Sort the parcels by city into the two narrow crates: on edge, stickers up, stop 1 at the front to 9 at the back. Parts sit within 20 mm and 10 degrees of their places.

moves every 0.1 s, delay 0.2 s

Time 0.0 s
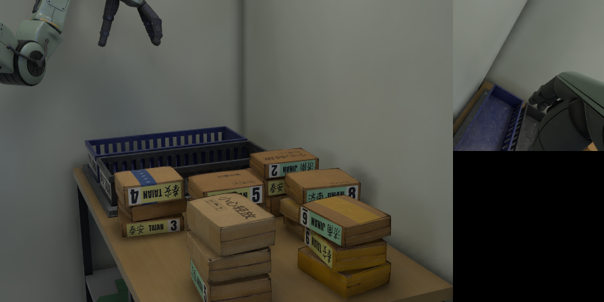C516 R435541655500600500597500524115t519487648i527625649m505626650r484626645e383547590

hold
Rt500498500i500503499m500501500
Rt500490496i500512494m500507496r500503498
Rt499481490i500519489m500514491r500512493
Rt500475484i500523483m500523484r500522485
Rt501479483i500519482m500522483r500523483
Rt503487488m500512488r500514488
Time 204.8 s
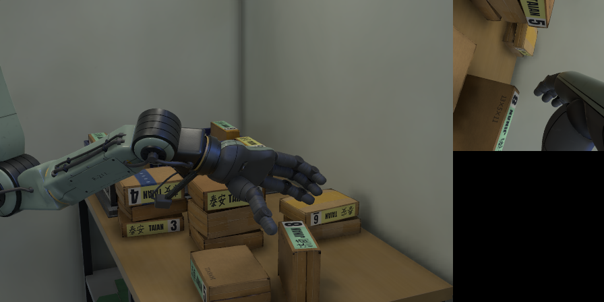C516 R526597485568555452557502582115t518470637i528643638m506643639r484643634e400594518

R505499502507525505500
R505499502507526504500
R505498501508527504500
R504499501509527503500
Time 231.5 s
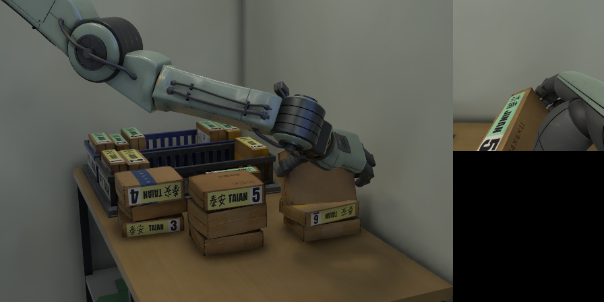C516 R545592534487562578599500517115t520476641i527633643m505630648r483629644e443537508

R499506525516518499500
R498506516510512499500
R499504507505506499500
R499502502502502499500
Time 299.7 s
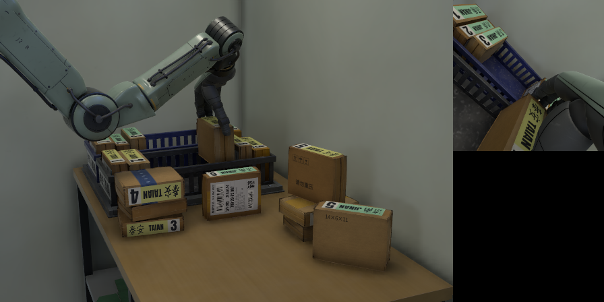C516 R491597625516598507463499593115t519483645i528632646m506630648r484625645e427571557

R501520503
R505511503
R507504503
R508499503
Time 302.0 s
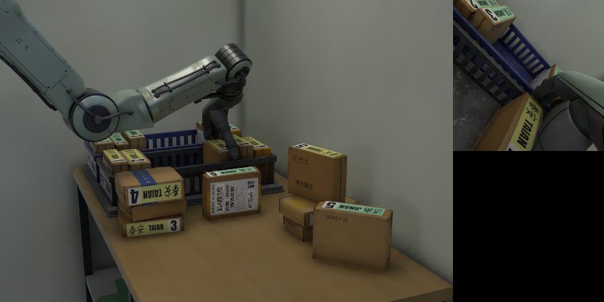C516 R496606626517598507463499593115t523476641i528638641m506637643r484633641e428569557

Rt497499499i500500501m500502499
Ri500498502
hold
R500496500m500499500
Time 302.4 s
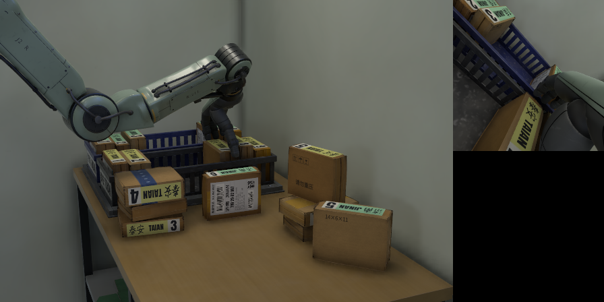C516 R496606626517598507463499593115t520473639i528640640m505640641r484640637e428570557

R500489500
R501477499500501500500
R502464498500502500500
R505456492500508500500
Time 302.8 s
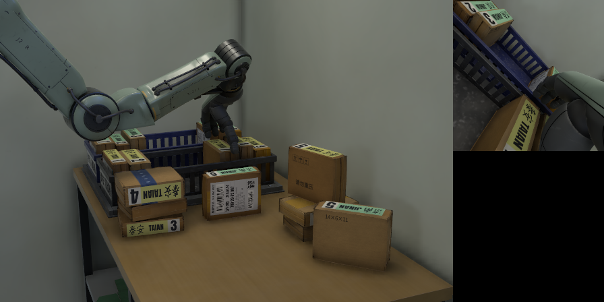C516 R496599626517598507464499593115t520473639i528640640m505640641r484640637e429569558

R510454484500518501500
R514462478500525501500
R517475473500529500500
R519487471499532500500t499496498i500503498m500503498r500504497
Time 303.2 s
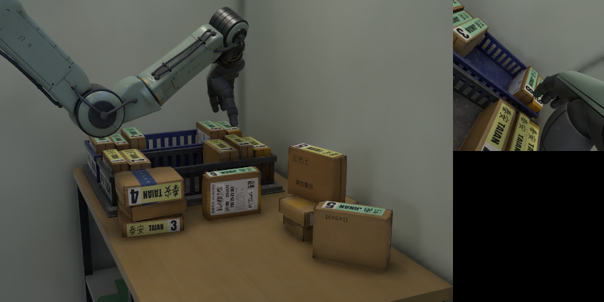C516 R500582620518598503487499599115t520473639i528640640m505640641r484640637e432568556

R520495471499533500500
R520500471500533500500m500503498r500503498
R520501471500533500500
R519501471499532500500
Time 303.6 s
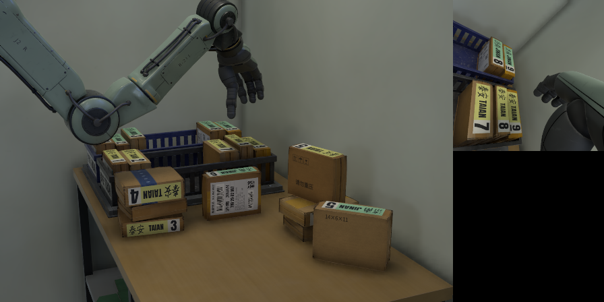C516 R510578605516599494543499590115t519469637i528642638m505643639r484644634e429571552

R520501470499532499500
R520501470499533499500
R520501470499533500500
R520501471499532500500
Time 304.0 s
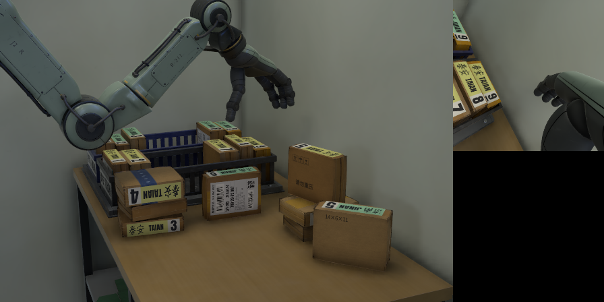C516 R518578593511599488577499563115t519469637i528643638m505643639r484644634e427572551

R520502470498532500500
R520501470498533499500
R520501470499533499500
R520501470499532500500
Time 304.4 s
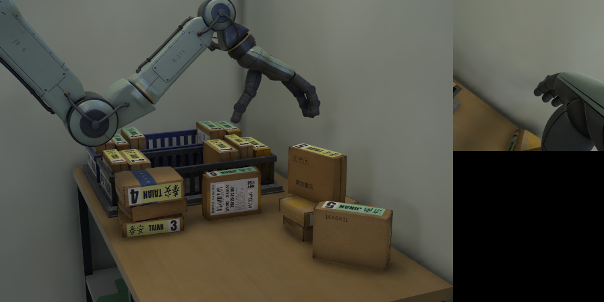C516 R528579578502599483599499511115t519469637i528643638m505643639r484644634e430570552

R521501470499532500500
R521501470498533500500
R521501469498533500500
R520503470499532500500
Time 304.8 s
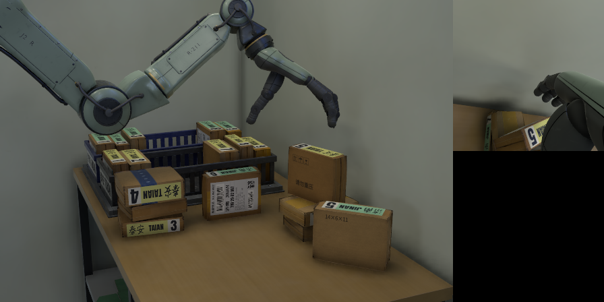C516 R536579567495599484595500467115t519469637i528643638m505643639r484644634e439563554

R519507471499530500500
R515510475499525500500
R510512483499518500500
R506510491499510500500
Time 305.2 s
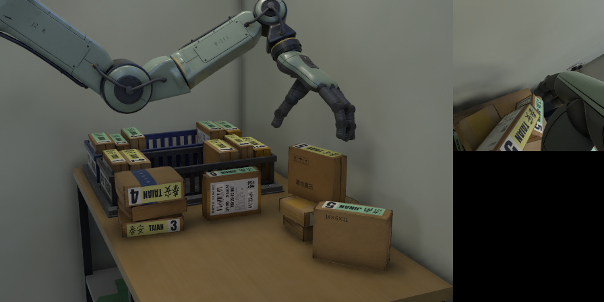C516 R544581554488598488571500429115t519469637i528643638m505643639r484644634e449552554

R502504497
hold
hold
hold
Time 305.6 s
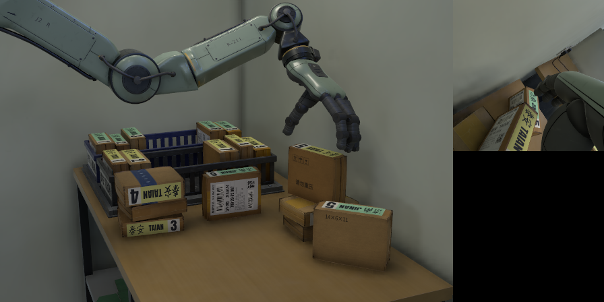C516 R545584552487598488564499423115t519469637i528643638m505643639r484644634e451550554

R500504500
R500508500
R499513500500501499500
R499516499
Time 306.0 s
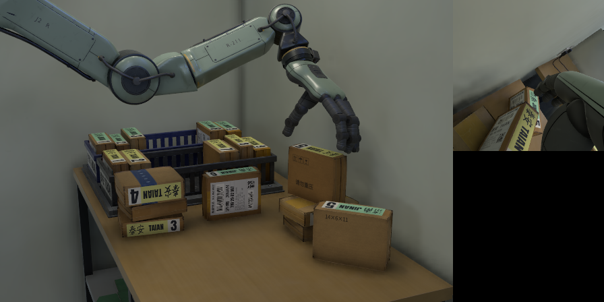C516 R545585552487598488564499423115t519469637i528643638m505643639r484644634e451550554

R499514499
R500508500
R500504500
hold
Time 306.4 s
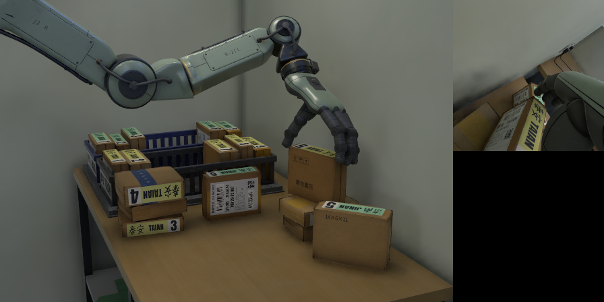C516 R545591552488598488563499423115t519469637i528643638m505643639r484644634e450552554

R500500500500501500500
Rt500502501i500497502m500498502r500498502
Rt500505503i500494504m500495504r500495504
Ri500494504m500495504r500494504
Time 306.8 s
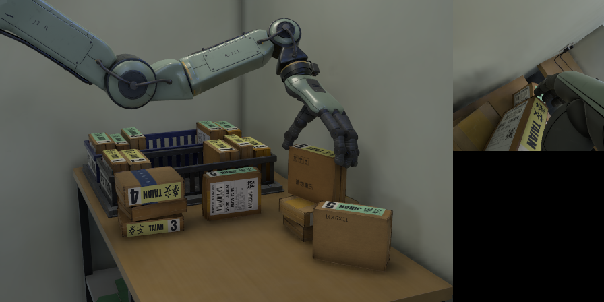C516 R545591552487599488563499422115t519469637i528642638m505643639r484644634e450552554

Ri500495504m500494504r500494504
Rt501502501i500495503m500494503r500494504
Ri500494504m500494504r500495503
Rt500503502i500499500m500495503r500495503
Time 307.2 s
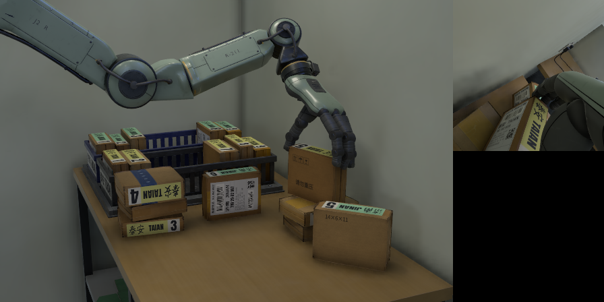C516 R545591552487599488563499422115t520475640i527635644m505634645r484635641e450552554

Rt500504502m500495503r500495503
Rt500504502m500495503r500495503
Rt500504503m500498501r500495503
Rt500504503m500500499r500495502
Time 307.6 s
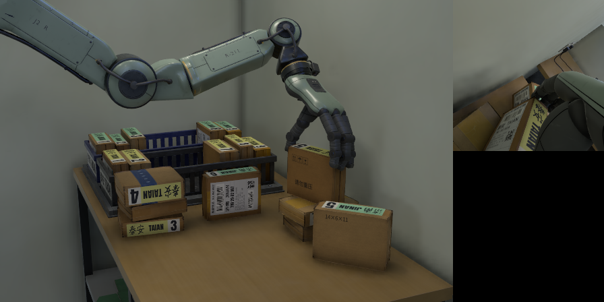C516 R545591552488598488563499422115t520479643i527634643m505630648r484629644e450552554

Rt500501500m500498500r500498501
Rt500507501i500497501m500495501
Rt500512502i500493502m500492502
Rt500515504i499492503m500492502
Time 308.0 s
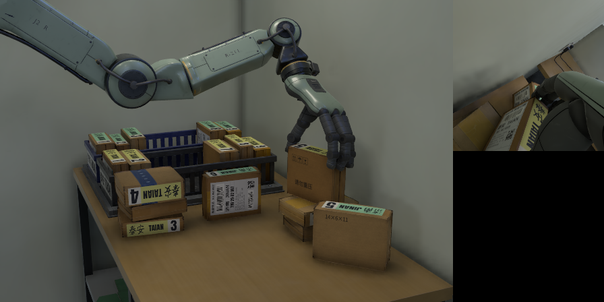C516 R545591552487598488563499422115t520481644i527634644m505630648r484626646e450552554

Ri500493503m500491502
Rm500490502
Rt499511502
Rt498510502
R500499500
R500495500
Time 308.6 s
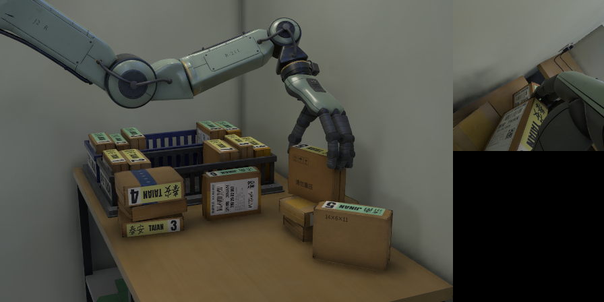C516 R545591552487598488563499422115t520486646i527633644m505630648r484626646e450552554

R499489500500499500500
R493482501500494500500
R486479502500489500500
R480485502500485500500t498508501i500493502m500488502
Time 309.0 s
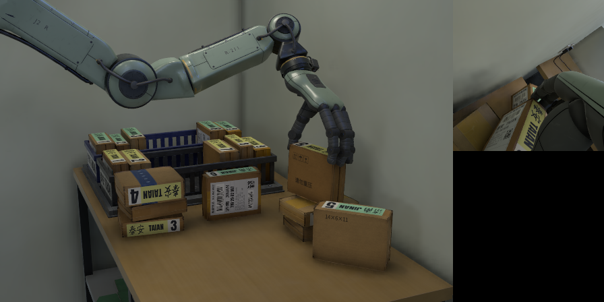C516 R543586552488599487567499426115t520486646i527632645m505630648r484626646e449553554

R475493502500481500500
R472498503500479501500
R470500504500476501500
R468500504500474500500
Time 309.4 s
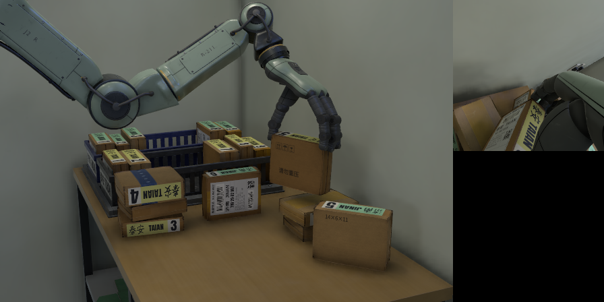C516 R532582553493599484587498450115t520486646i527632645m505630649r484626646e438565550

R465500503500473500500
R463501504500471501500t497507501m501488502
R463504504500470501500
R464509504500471501500
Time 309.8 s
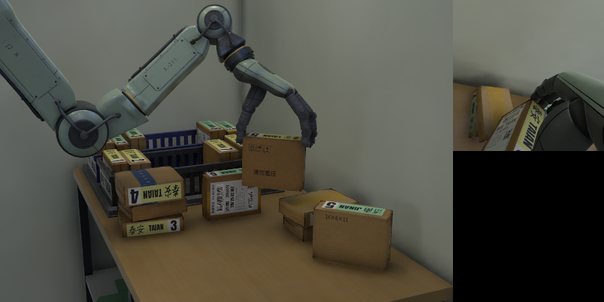C516 R519583554500598482599498486115t520486646i527631645m505630649r484626646e422577544

R466520503500473501500
R470532503501476501500
R479540502501483501500
R489543501501491501500
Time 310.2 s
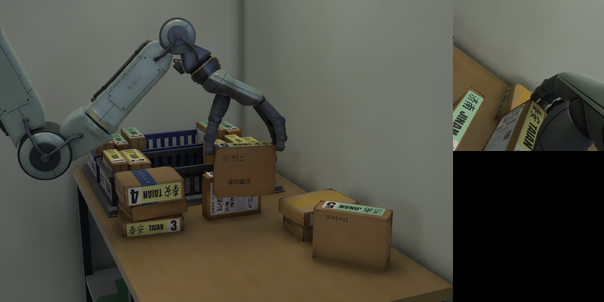C516 R503593556507598484595498530115t519486646i528631645m506630649r484626646e405585536

R496538501500497501500
R499529501500499500500
R499517500
R499508499
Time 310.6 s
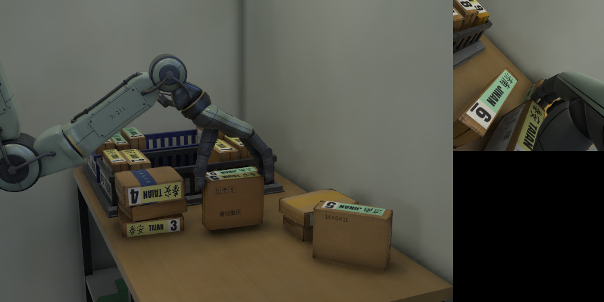C516 R501607556508598484593498536115t519486646i528631645m506630649r484626646e394588533

R500507500t499506501i500493503
hold
hold
hold
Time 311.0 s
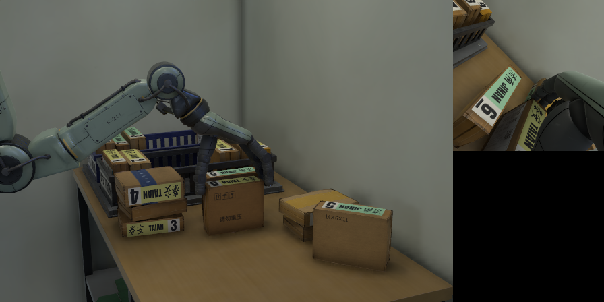C516 R501608556509598485593497536115t519486646i527631645m506630649r484626646e393588533

Rt500503500i500496501m500494501
R500505500t500501500i500499500m500500501
Rt500499500i500501500m500501500r500501500
R500503500t500499500i500501500r500501499
R501501500i500500499m500500499r500502499
R501500500t500500499i500500499m500501499r500502499
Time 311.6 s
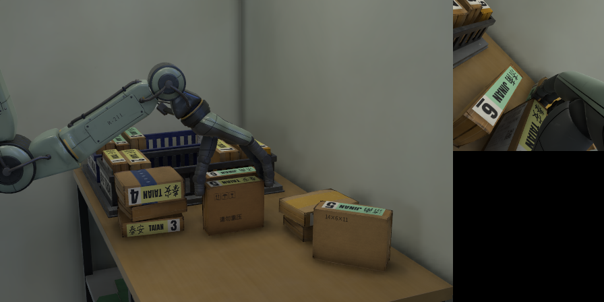C516 R501608556508598485593498536115t519483645i527634644m505632648r484627645e393588533

Rt500494496i500504496m500505496r500506497
R500499500t503489493i500510493m500511492r500507495
Rt501490494m500509493r500507495
Ri500505498m500504496r500508494
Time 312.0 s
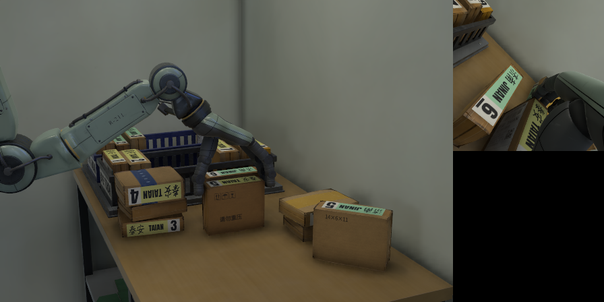C516 R501608556508598484593498536115t521475640i527641638m505639642r484633641e394588533

R500499500t499499499i500500501r500507496
R500494500t499500500i500497502
R502487500i500497502r500502499
R510479498502500501500
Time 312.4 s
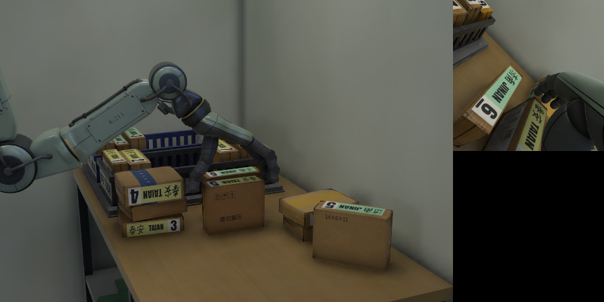C516 R501607556508598484593498536115t520472638i527642638m505641640r484641636e394588533

R520475495505499502500
R536481492508497503500
R549490489510496504500t500498500i500502499m500502499r500502498
R552499488511497505500t500495497i500504496m500504496r500505496
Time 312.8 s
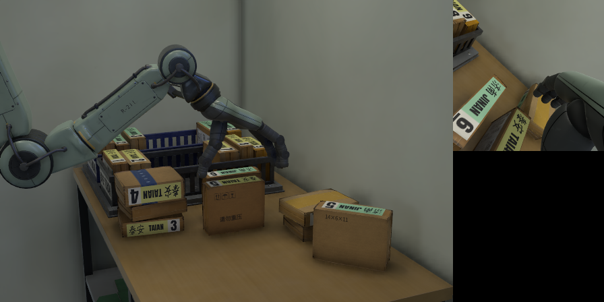C516 R513598554505600493592498538115t519472638i527640640m505641640r484641636e407584534

R549505489511497504500t500495498
R544510490510497503500t500497499i500502499m500501499r500501499
R537515492509498502500t500494496i500504497m500504497r500503497
R532518493508498502500i500504497m500504497r500503497
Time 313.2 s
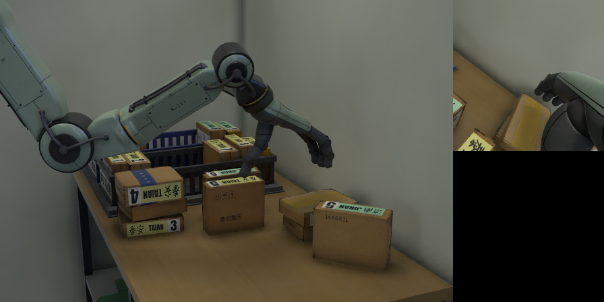C516 R534600551497600509590499543115t519467637i527645636m505645637r484646633e428575529

R530519493507498502500
R527518494505499501500t500499499
R521516496504499501500t500499499
R511510498
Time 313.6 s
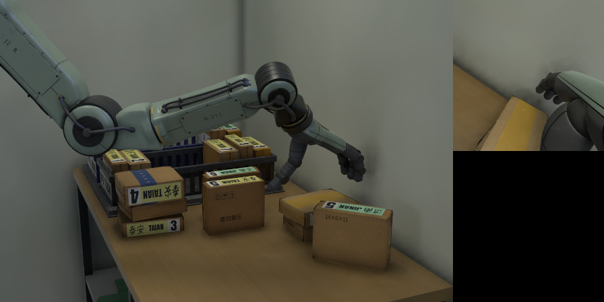C516 R545607549492598517589499545115t520464634i527648633m505648634r484649630e440566525

R503504499
hold
hold
R500504502
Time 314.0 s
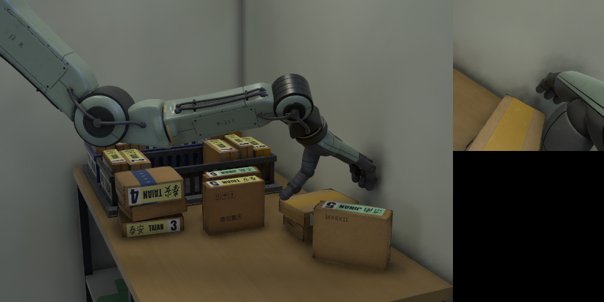C516 R548610548492598519589499546115t520463633i527648633m505649634r484649629e443563525

R500509503
R499515504501500499500
R498518504
R498516503
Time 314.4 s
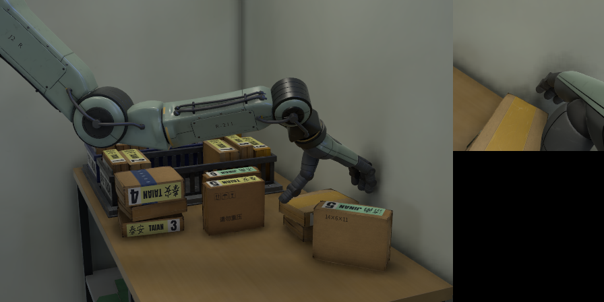C516 R548613549492598519589498546115t520463633i527648633m505649634r484649629e442564525

R499511502
R499506501
hold
hold
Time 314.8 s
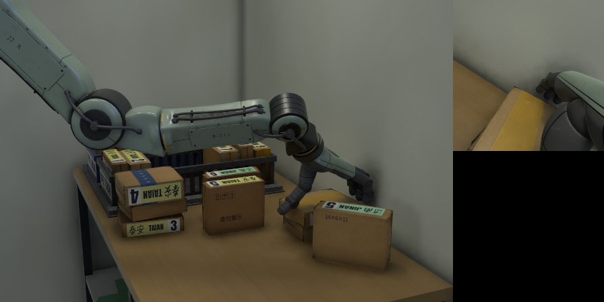C516 R547619550492598520589498546115t520463633i527648633m505649634r484649629e441565525

Rt500502502i500497502m500498502r500499501
Rt500506504i500494505m500495504r500495504
hold
Ri500495504m500495504r500495504
Ri500494504m500495504r500496504
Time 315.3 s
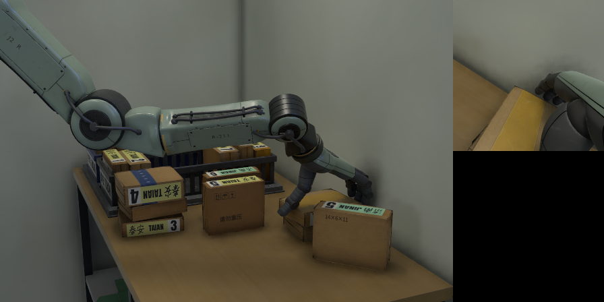C516 R547619550493598520589497546115t520468636i527643638m505644638r484644633e441565525

Ri500494504m500495504r500496504
Ri500495504m500495504r500495504
Ri500501500m500495504r500494504
Ri500501499m500495504r500494504
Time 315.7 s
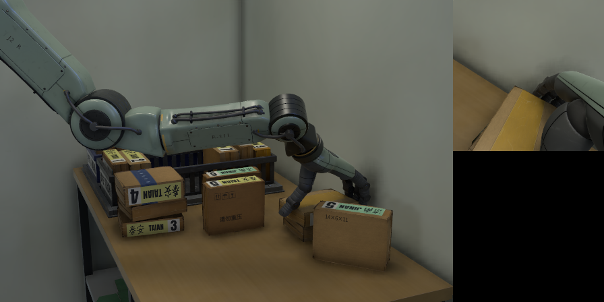C516 R547619550493598520589497546115t520469637i527638642m505638643r484639638e441565525

Rt500501500m500494503r500494503
Rt500503502m500500499r500494503
Rt500505503r500495503
Rt500505504r500501500
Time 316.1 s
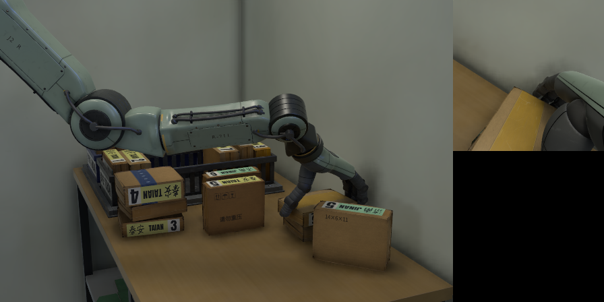C516 R547619550493598520589497546115t520472639i527639640m505634645r484632642e441565525

Rt500503502i500498501m500498501r500499500
Rt500506502i500495502m500496502r500498501
Rt500511503i500493503m500495502r500497501
Rt500511503i500494502m500496501r500497501
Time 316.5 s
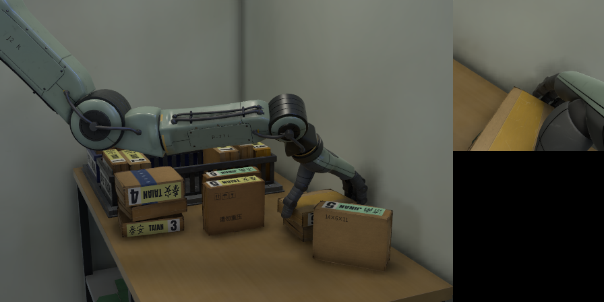C516 R547619550493598520589497546115t520476641i527636642m505634645r484633642e441565525

Rt499511504i500494503m500494502r500495501
Ri500494503r500496501
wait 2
R500494500
R498486499499500500500
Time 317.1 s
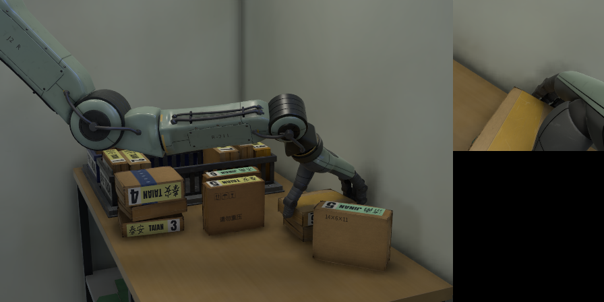C516 R547618550493598520589497546115t520479642i527635643m505633646r484632642e441565525

R489480495496499498500
R479477491493497496500t497509502
R471481487490495495500
R465489483487493494500
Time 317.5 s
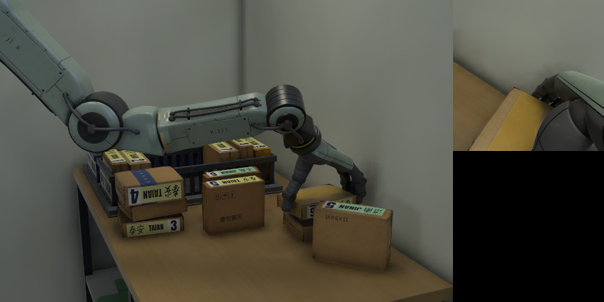C516 R544612548495599516588497547115t520479643i527635643m505633646r484632642e436569526

R462497480485492492500
R459499477484492491500
R455500474482491489500
R453502471480490487500
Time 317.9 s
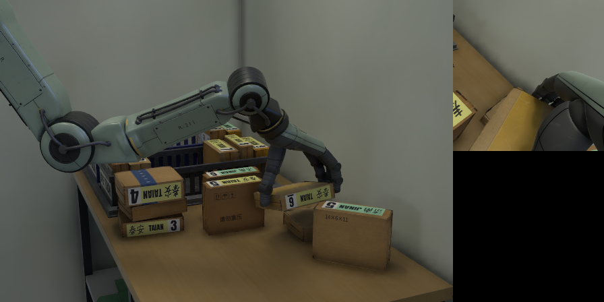C516 R529608539507600496583496556115t520480643i527635643m505633646r484632642e419580526

R455503468480489486500
R459503467480489485500t497507502m501494501r501496501
R464503468481489484500
R469503469483490484500
